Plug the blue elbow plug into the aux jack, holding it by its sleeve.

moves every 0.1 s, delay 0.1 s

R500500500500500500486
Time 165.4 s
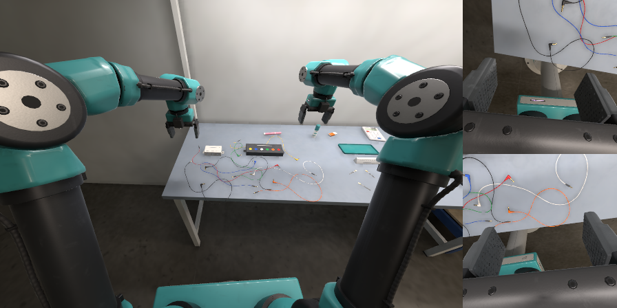C543 R591594398500600501600500498094 L454602383500600500600500497094

R496504501500496500500 L498500500
R489512501501489500484 L495500500
R481520502502480500500 L490500500
R475526503502472501493 L486500499
R472528504502467501500 L483500499
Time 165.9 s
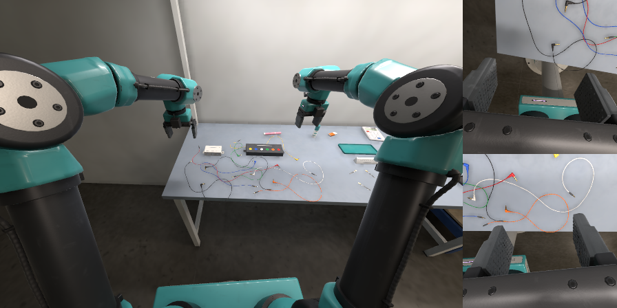C543 R584602399499600502596500527066 L450602383500600500600500497094

R473527504502465501492 L482500499
R474525504502465502500 L484500499
R475525503502464502493 L486500499
R477523503502464502500 L490500499
R477523503502464503493 L495500500
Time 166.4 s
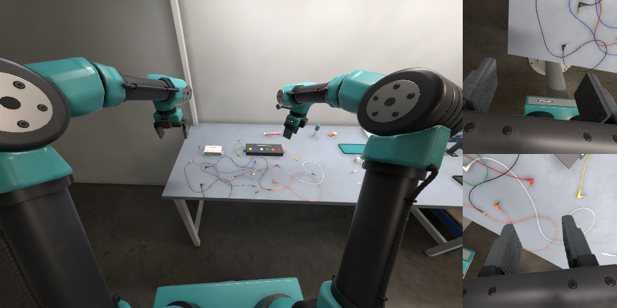C543 R570616401494600504558500582051 L442602382500600500600500497094

R477523502501463503500
R478523502501464503493 L500500500
R477523502501464503500
R478522501500464503492
R478522502499464503500
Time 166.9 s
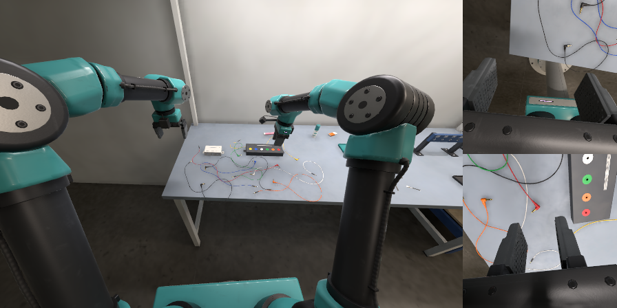C543 R557628402487599499492500600028 L441602382500600500600500497094

R478524502499463503493
R478525501499464503500
R478526502499464503493
R478527502499465502500
R478530501499465502500
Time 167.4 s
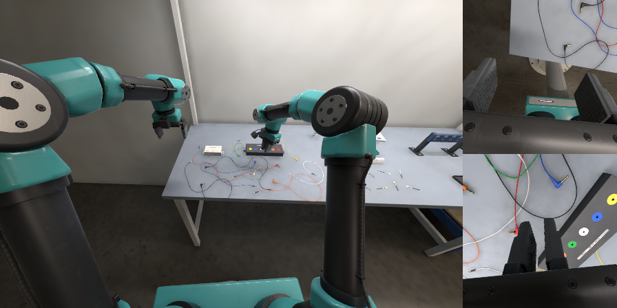C543 R545643403488598487429500571014 L441602382500600500600500497094

R480533501498467502500
R483537502498469501500
R487533501499479501500
R493525500500491501500
R498514500500498500500
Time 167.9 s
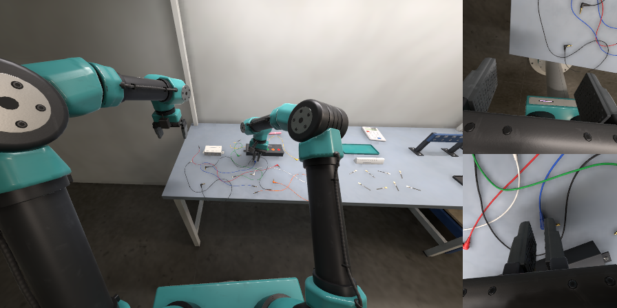C543 R537660404493598480405500533014 L441602382500600500600500497094

R499505500
hold
hold
R500500499
R498499495500501500500
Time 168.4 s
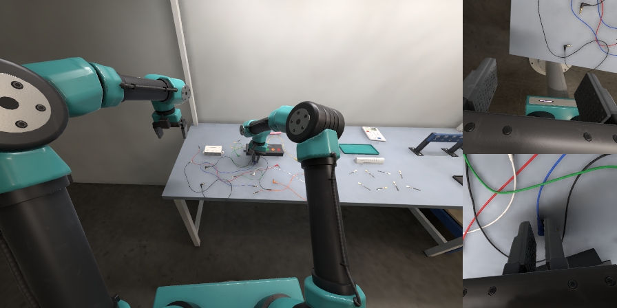C543 R536661404493598480405500533014 L441602382500600500600500497094

R496498491
R496498490
R497500492
R499503496
R500506498
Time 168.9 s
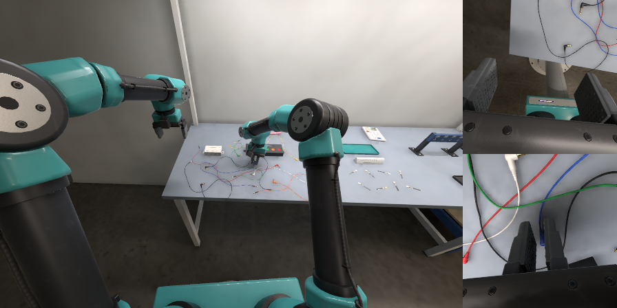C543 R535661400493598480406500533014 L441602382500600500600500497094

R500505500
R500504500
R500503500
R500502500
hold
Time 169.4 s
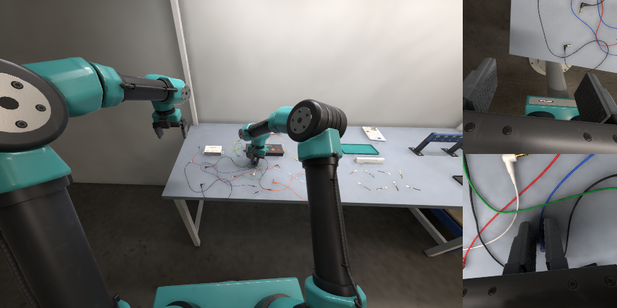C543 R535664399493598480406500533014 L441602382500600500600500497094

R500500500500500500486
hold
hold
hold
hold
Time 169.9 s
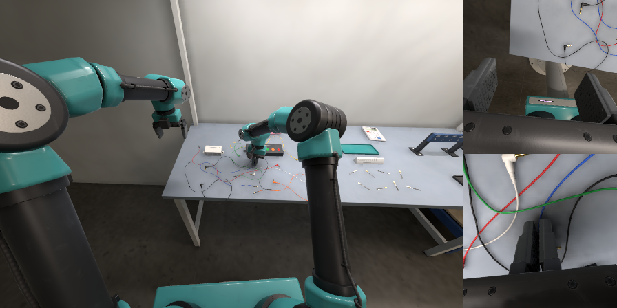C543 R535664399493598480406500533005 L441602382500600500600500497094

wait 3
R500499500507501498500
R500498500513501495500
R500496499517500494500
R501495499519500493500
R500493499519500493500
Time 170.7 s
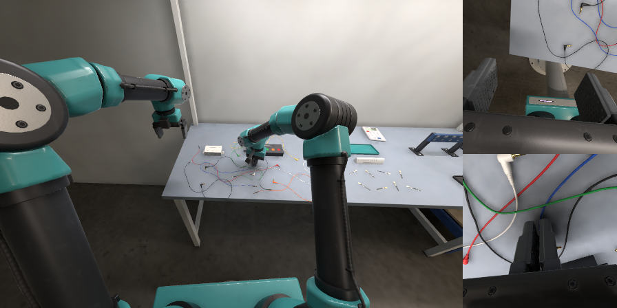C543 R535662399502600504406501534005 L441602382500600500600500497094

R499493500518499494500
R499491499517499495500
R499490499515500496500
R500490499515500495500
R500487500516500495500
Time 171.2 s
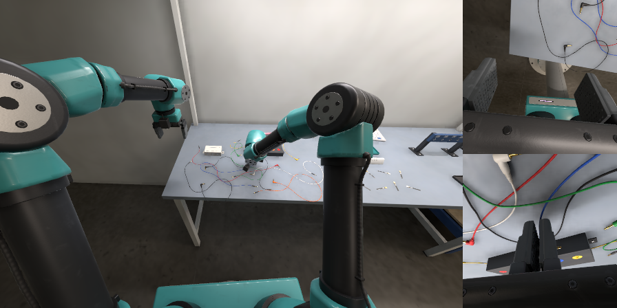C543 R535657399513593534406501534005 L441602382500600500600500497094

R499484500517500495500
R498482500518500494500
R489483500514503495500
R475487501506508498500
R464492502501513500500
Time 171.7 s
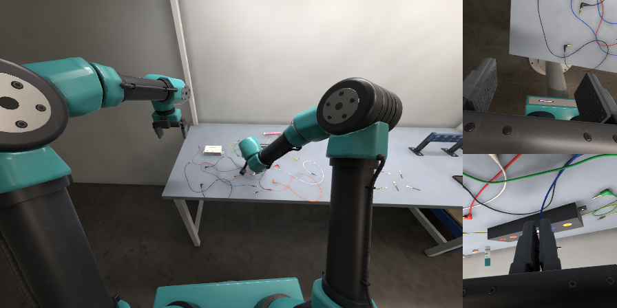C543 R529648399523580555408499539005 L441602382500600500600500497094

R460497503499518500500
R459501504498522500500
R460504504498524501500
R461505504498525501500
R462506504499526501500
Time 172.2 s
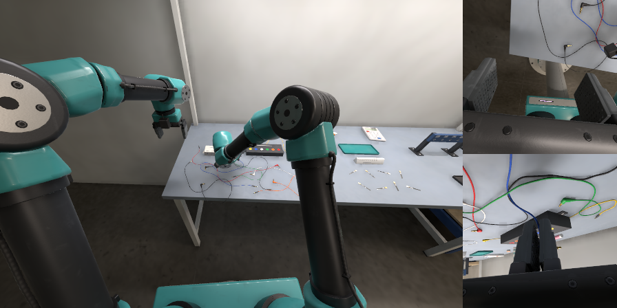C543 R507649401541583539432499573005 L441602382500600500600500497094

R463507504495525506500
R462507504490525516500
R462507504488525524500
R462508505489524528500
R462509506492524529500
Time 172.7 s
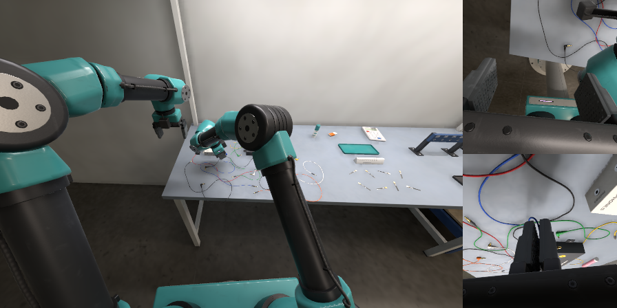C543 R486653403522597506473500596005 L441602382500600500600500497094

R463509506495523530500
R467510507497519530500
R474511510498513529500
R482510511499508523500
R492508509
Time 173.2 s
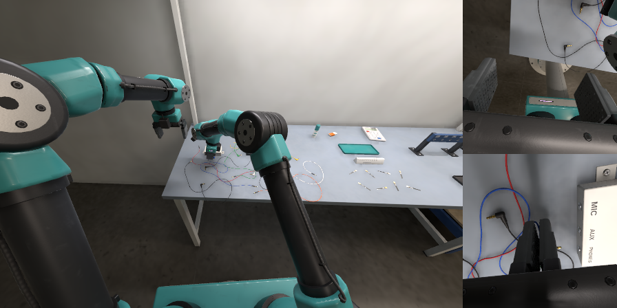C543 R470658408472596500504501600005 L441602382500600500600500497094

R498506506501501503500
hold
R501500500500500500500
hold
hold
R497501503
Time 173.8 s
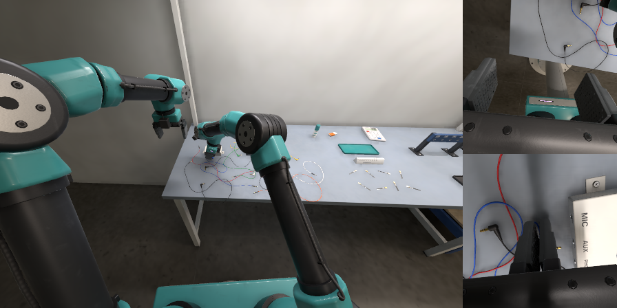C543 R469660409469595501505500600005 L441602382500600500600500497094

R495501507
R496501507
R499500506
R500500504
R501500503
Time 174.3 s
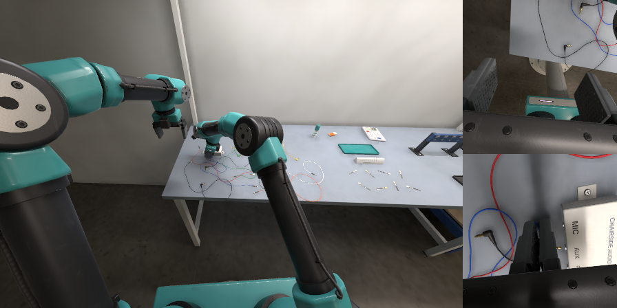C543 R468660412470595501504500600005 L441602382500600500600500497094

R500500503
R500500504
R500500505
R500500505
hold
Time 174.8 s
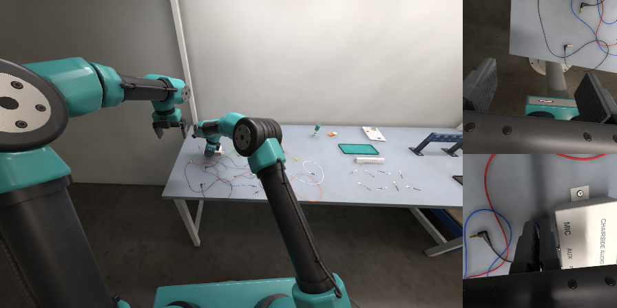C543 R468660414470595501505501600005 L441602382500600500600500497094

hold
hold
R500500500500500500510
R500500500500500500508
hold
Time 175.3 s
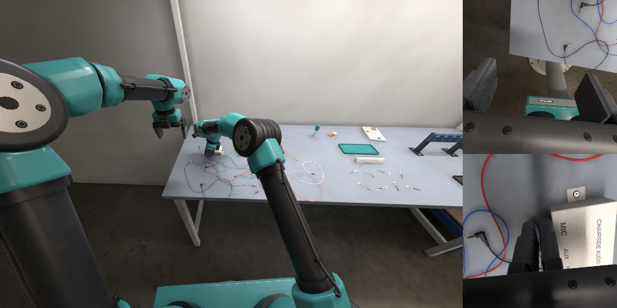C543 R468660415470595501504501600013 L441602382500600500600500497094

hold
R501498501
R502495500
R503492498
R502492495
R502496491500500500487
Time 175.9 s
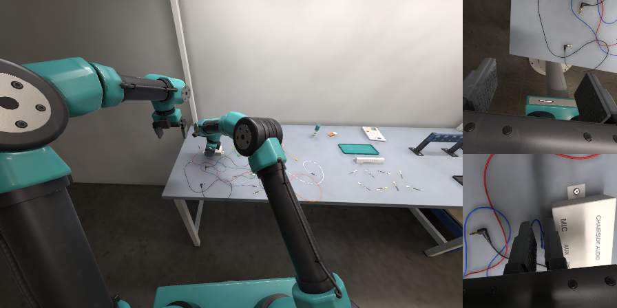C543 R469658414470595501505501600013 L441602382500600500600500497094

R502499488
R502503488
R503506491
R503508495
R502509499
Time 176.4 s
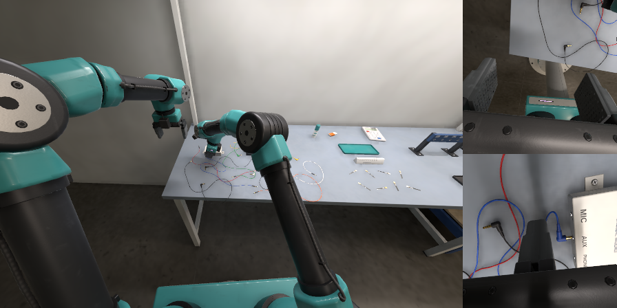C543 R470659408470595501505500600000 L441602382500600500600500497094

R500508503
R500504507
R501500508
R501499509
R501500509
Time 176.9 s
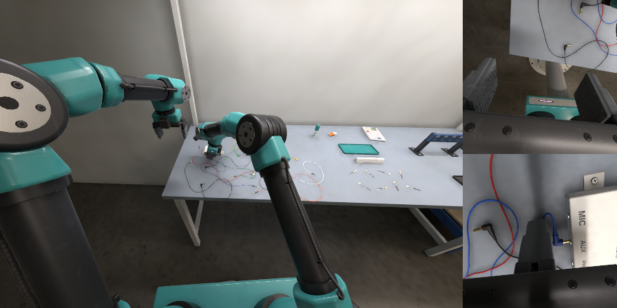C543 R470661411470595501504501600000 L441602382500600500600500497094

R501499510
R501499511
hold
hold
R501499501
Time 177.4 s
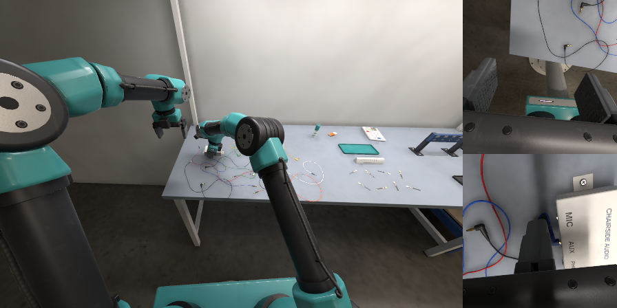C543 R470661413470595499505502600000 L441602382500600500600500497094

R502498495502500500540
R506492487502500500540
R511484481501500500540
R518475481500500500540
R523468484500500500540
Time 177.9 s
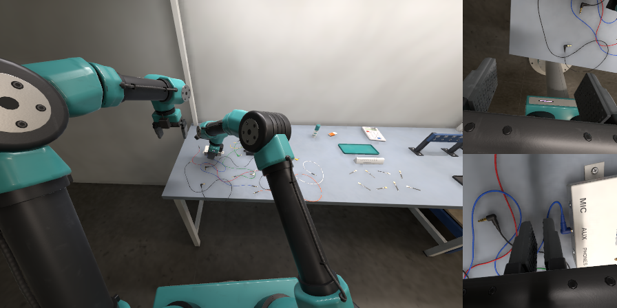C543 R474656407470595501505500600021 L441602382500600500600500497094

R525467487500499500540
R523469488499499500540
R518477491499500500540
R511486494500500500540
R505494497500500500533
